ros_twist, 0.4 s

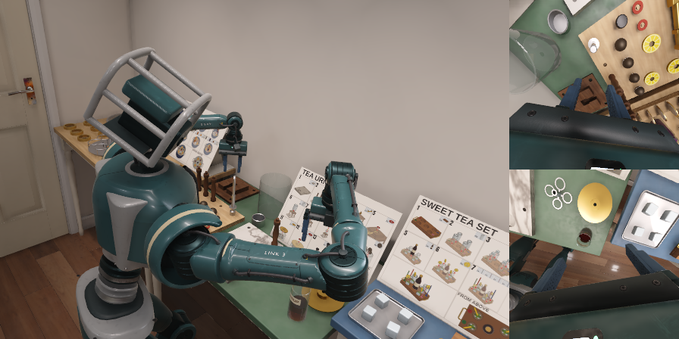R 439 -233 285, 0 1 -100, 67 -74 0, 110. L 484 389 204, 0 0 -100, -84 54 0, 45. Base. Camera -192 -808 907, 49 74 -45, 85 -52 7

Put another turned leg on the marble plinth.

right_twist: {linear: {x: 0.000, y: 0.000, z: 0.000}, angular: {x: 0.00, y: 0.00, z: 0.00}}
right_gripper: {position: 0.110}
left_twist: {linear: {x: -0.097, y: 0.153, z: -0.053}, angular: {x: 0.00, y: 0.00, z: 0.00}}
left_gripper: {position: 0.045}
cmd_vel: {linear: {x: 0.000, y: 0.000}, angular: {z: 0.000}}
